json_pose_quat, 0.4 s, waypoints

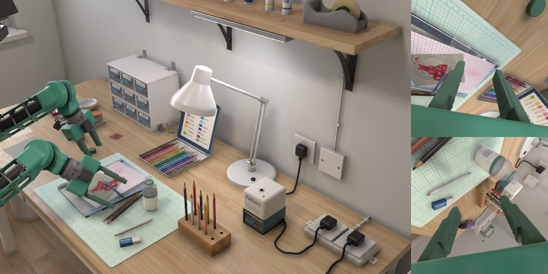R 442 12 117, 83 -7 -55, 44 69 57, 70. L 317 306 89, 30 8 -95, 46 86 22, 50. Base. Camera 693 -1122 956, 1 86 -50, 100 -3 -3
{"right": {"position": [0.442, 0.012, 0.117], "rotation": [0.446, 0.359, 0.805, 0.158], "gripper": 0.070}, "left": {"position": [0.317, 0.306, 0.089], "rotation": [0.137, 0.252, 0.955, 0.077], "gripper": 0.050}, "base": [0.000, 0.000, 0.000]}

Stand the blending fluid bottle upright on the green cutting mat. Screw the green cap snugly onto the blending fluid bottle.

{"right": {"position": [0.454, 0.052, 0.103], "rotation": [0.539, 0.174, 0.822, 0.055]}, "left": {"position": [0.292, 0.385, 0.079], "rotation": [0.058, 0.044, 0.997, 0.034]}}
